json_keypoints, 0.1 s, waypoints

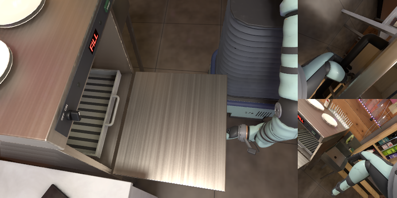R 403 44 1129, 0 0 -100, 100 0 0, 81, tips 13 -10 103, 18 89 104, 3 90 105. L 255 452 519, 89 -5 46, -46 0 89, 10, tips 14 -29 104, 18 -52 106, 3 -51 105. Camera 330 734 1340, 18 -42 -89, -98 -17 -12
{"right": {"points": [403.2, 43.8, 1248.6, 352.6, 43.5, 1128.7, 453.2, 43.6, 1128.4], "thumb": [12.6, -10.3, 103.3], "index": [17.8, 89.0, 104.3], "middle": [3.4, 89.6, 105.3]}, "left": {"points": [148.7, 458.8, 463.7, 248.0, 452.5, 532.5, 262.0, 452.4, 505.7], "thumb": [13.5, -28.5, 104.4], "index": [17.7, -51.7, 105.8], "middle": [3.3, -50.9, 104.7]}}

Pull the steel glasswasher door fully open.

{"right": {"points": [402.8, 43.2, 1248.5, 352.3, 43.1, 1128.6, 452.9, 43.2, 1128.4]}, "left": {"points": [149.9, 458.9, 446.4, 245.7, 453.3, 522.7, 268.3, 453.3, 477.8], "thumb": [12.6, -8.8, 105.3], "index": [17.6, -55.1, 104.5], "middle": [3.3, -57.9, 104.7]}}
